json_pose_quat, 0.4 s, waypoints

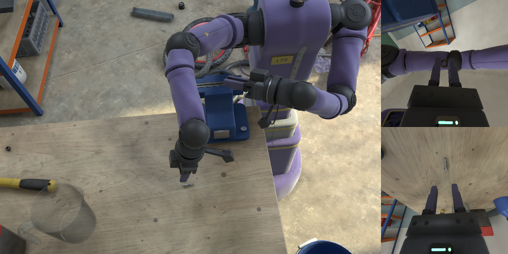R 438 -342 79, 3 -25 -97, 99 10 0, 28. L 265 -202 212, -48 -86 -16, 73 -49 47, 15. Camera 809 -273 874, -54 -5 -84, 5 100 -8
{"right": {"position": [0.438, -0.342, 0.079], "rotation": [0.094, 0.665, 0.736, -0.082], "gripper": 0.028}, "left": {"position": [0.265, -0.202, 0.212], "rotation": [0.455, 0.731, 0.213, -0.461], "gripper": 0.015}}

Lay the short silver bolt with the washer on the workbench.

{"right": {"position": [0.446, -0.348, 0.038], "rotation": [0.104, 0.667, 0.731, -0.097]}, "left": {"position": [0.264, -0.202, 0.212], "gripper": 0.013}}
